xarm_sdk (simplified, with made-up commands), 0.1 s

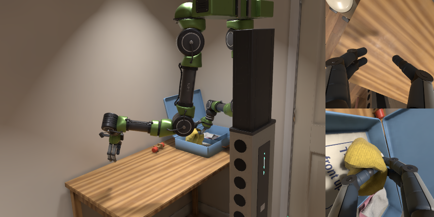R 482 -314 125, 76 16 -63, 65 -18 74, 0, tips 0 -7 144, 12 10 147, -12 8 146. L 435 425 200, 19 -3 -98, 50 -86 12, 52, tips 0 35 145, 12 -34 146, -12 -34 146. Base. Camera -731 1243 782, 68 -69 -24, -72 -69 -5
right.set_servo_cartesian([481.9, -314.1, 125.1, 130.2, -14.1, 90.2])
right.set_gripper_position(0)
right.move_thumb(0.0, -6.9, 143.6)
right.move_index(11.5, 9.6, 146.9)
right.move_middle(-11.5, 7.8, 145.7)
left.set_servo_cartesian([434.9, 425.4, 199.7, 173.0, -8.8, 31.1])
left.set_gripper_position(352)
left.move_thumb(0.0, 35.5, 145.0)
left.move_index(11.5, -34.1, 146.4)
left.move_middle(-11.5, -33.7, 146.2)
base.move(0.0, 0.0, 0.0)

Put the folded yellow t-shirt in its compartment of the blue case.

right.set_servo_cartesian([477.4, -314.2, 123.6, 130.0, -13.0, 90.2])
right.move_thumb(0.0, 3.1, 139.1)
right.move_index(11.5, -1.4, 142.4)
right.move_middle(-11.5, -1.2, 142.2)
left.set_servo_cartesian([434.7, 425.5, 199.8, 173.0, -8.8, 31.1])
left.set_gripper_position(356)
left.move_thumb(0.0, 35.0, 145.0)
left.move_middle(-11.5, -34.1, 146.3)
base.move(0.0, 0.3, 0.0)
